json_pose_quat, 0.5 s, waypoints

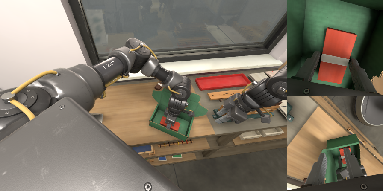R 552 -41 214, -5 25 -97, -98 -20 0, 34. L 486 144 40, 0 0 -100, -98 -20 0, 59. Base. Head 38 52. Camera 111 47 743, 49 38 -78, 61 -79 0
{"right": {"position": [0.552, -0.041, 0.214], "rotation": [0.082, -0.769, 0.625, 0.103], "gripper": 0.034}, "left": {"position": [0.486, 0.144, 0.040], "rotation": [0.002, -0.775, 0.632, -0.001], "gripper": 0.059}, "base": [0.000, 0.000, 0.000], "head": [0.661, 0.901]}

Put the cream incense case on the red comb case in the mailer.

{"right": {"position": [0.551, -0.041, 0.215]}, "left": {"position": [0.457, 0.195, 0.122], "rotation": [0.000, -0.778, 0.628, 0.002]}}
